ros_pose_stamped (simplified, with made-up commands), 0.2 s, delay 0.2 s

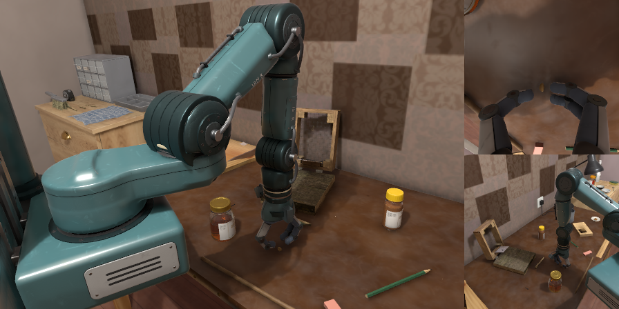R 397 68 15, 0 0 -100, 100 7 0, 21, tips 0 -18 108, 10 17 110, -10 17 110. Camera 77 -469 515, 35 85 -40, 91 -41 -8
pose: {position: {x: 0.3970, y: 0.0682, z: 0.0153}, orientation: {x: -0.682, y: -0.732, z: -0.001, w: 0.001}}
gripper: {position: 0.0207}
thumb: {thumb_x: 0.0000, thumb_y: -0.0177, thumb_z: 0.1082}
index: {index_x: 0.0097, index_y: 0.0174, index_z: 0.1096}
middle: {middle_x: -0.0097, middle_y: 0.0174, middle_z: 0.1096}

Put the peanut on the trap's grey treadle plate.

pose: {position: {x: 0.3962, y: 0.0719, z: 0.0069}, orientation: {x: -0.681, y: -0.732, z: -0.001, w: 0.001}}
gripper: {position: 0.0208}
thumb: {thumb_x: 0.0000, thumb_y: -0.0177, thumb_z: 0.1083}
index: {index_x: 0.0097, index_y: 0.0177, index_z: 0.1097}
middle: {middle_x: -0.0097, middle_y: 0.0177, middle_z: 0.1097}
